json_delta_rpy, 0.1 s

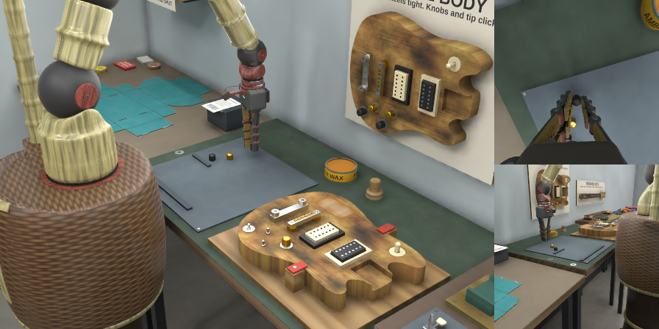R 570 218 872, 0 0 -100, -9 -100 0, 18. Base. Camera -165 -1270 1695, 38 79 -47, 90 -44 -2

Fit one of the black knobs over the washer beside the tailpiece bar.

{"arm": {"position": {"x": -12.0, "y": -22.9, "z": 4.2}, "grip": 0.00}}
